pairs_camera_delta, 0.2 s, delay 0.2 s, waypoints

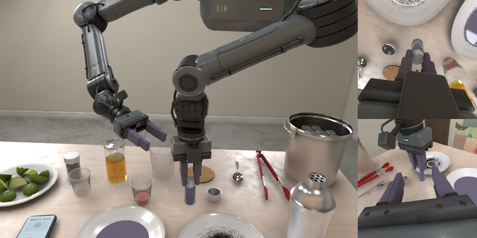R -70 61 778, 75 48 -45, -63 31 -71, 58. L 30 161 733, 0 92 40, -99 6 -14, 23. Base. Camera 545, 0 -92 -40

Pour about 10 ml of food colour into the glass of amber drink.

R: position x=+32 y=+22 z=-18 rotation rx=+0.0 ry=+0.3 rz=+0.6 | L: position x=+0 y=-40 z=-18 rotation rx=+0.0 ry=+6.0 rz=+2.6 grip=-23 | base forward=+0 left=+0 turn_left=+0.0
